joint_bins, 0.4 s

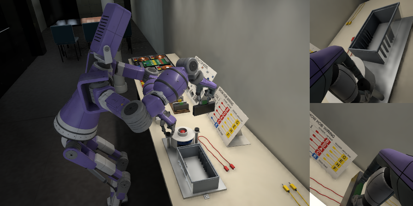R joints 119 69 -66 102 80 -81 24, 540 -320 368, 0 0 -100, 99 15 0, 13, tips 15 24 124, 15 60 126, 7 45 62, -10 43 55. L joints 99 1 -95 105 36 -75 69, 389 -193 115, 0 0 -100, -76 64 0, 12, tips 16 -28 124, 15 -63 125, 7 -45 63, -10 -43 56. Torso joints 404. Base. Camera 167 -1164 883, 14 86 -49, 98 -19 -6

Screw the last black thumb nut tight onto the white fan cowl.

128 128 128 128 128 128 128 0 128 128 128 128 128 128 128 128 128 128 128 128 127 131 129 133 127 127 130 35 127 142 132 126 114 133 128 128 128 128 128 128 128 128 128 128
